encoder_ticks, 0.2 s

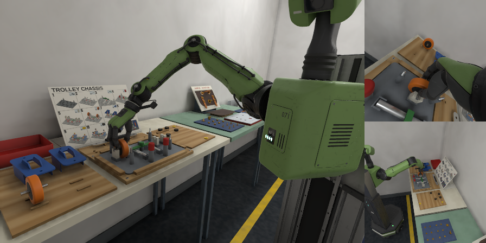R joints -39 133 97 20 103, 537 -345 83, 3 -4 -100, 79 61 0, 18, tips 15 28 124, 23 61 125, 6 61 125, -10 43 56. Torso joints 604. Base. Camera 471 415 383, -22 -94 -26, -98 21 6
1610,3562,3154,2279,3225,18,15,28,124,23,61,125,6,61,125,-10,43,56,604,0,0,2048

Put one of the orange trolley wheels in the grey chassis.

1609,3562,3154,2279,3224,22,15,26,124,23,64,125,6,64,125,-10,43,56,603,0,0,2048
